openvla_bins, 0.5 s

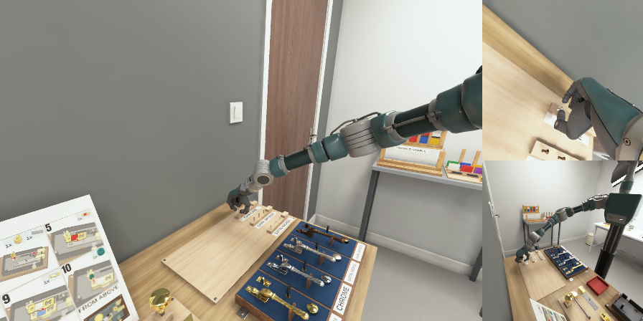R -10 209 879, 2 94 35, -80 -19 57, 7, tips 17 31 106, 18 63 108, 6 44 74, -10 40 66, -22 39 60. Base. Camera 484, 1 -95 -30

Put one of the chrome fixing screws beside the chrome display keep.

128 127 128 128 128 129 0 128 132 128 129 123 128 128 128 128 128 128 128 128 128 128 128 128 128
